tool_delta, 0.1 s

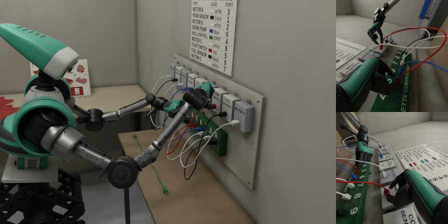R 162 384 1154, 56 63 54, -24 -49 83, 7, tips 14 31 124, 17 62 125, 7 45 63, -10 43 56, -22 42 51. L 97 533 1344, 80 57 -19, -22 58 79, 8, tips 14 -30 125, 16 -61 126, 7 -45 63, -10 -43 56, -22 -42 51. Base. Camera 1522, 0 34 94, 100 -1 0

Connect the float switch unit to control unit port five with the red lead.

R516501464503500498505t500496500i499505500m500499506r501497505l501498505 L512496457502502500505t501502499i499494499m500501505r500502506l500502505 B500500500
